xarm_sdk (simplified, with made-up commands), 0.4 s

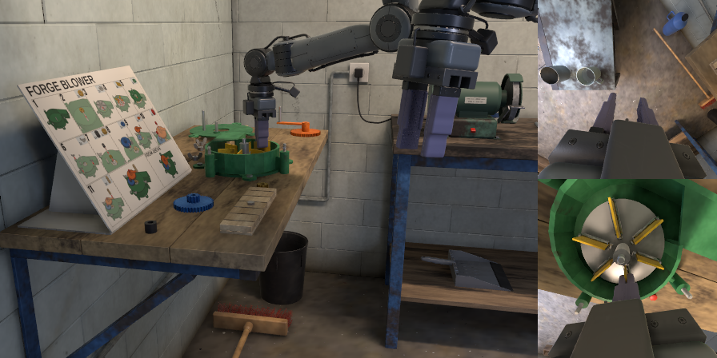R 240 -505 911, 0 0 -100, 1 -100 0, 2. L 260 243 1072, 12 1 -99, 9 -100 0, 39. Base. Camera 631 791 1217, -29 -91 -29, -95 30 0
right.set_servo_cartesian([240.1, -505.5, 910.9, -179.9, 0.1, 0.8])
right.set_gripper_position(16)
left.set_servo_cartesian([260.4, 242.6, 1071.9, -179.9, -7.0, 5.0])
left.set_gripper_position(353)
base.move(0.0, 0.0, 0.0)

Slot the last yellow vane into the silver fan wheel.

right.set_servo_cartesian([241.2, -505.9, 902.2, -179.9, 0.1, 1.3])
right.set_gripper_position(0)
left.set_servo_cartesian([260.3, 242.3, 1071.7, -179.9, -7.0, 5.0])
base.move(-0.1, -0.1, 0.0)
